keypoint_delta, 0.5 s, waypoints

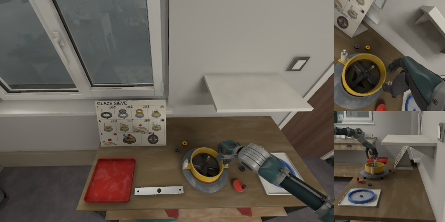R 264 636 325, 0 100 0, -4 0 100, 36, tips 15 21 124, 24 73 125, 6 72 126, -10 40 66, -21 39 60. Base. Camera 822, 0 71 71, 100 0 0

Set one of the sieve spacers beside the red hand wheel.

R551542515498499496499499505t500500500i500500500m500501499r500500500l500500500 B500500500
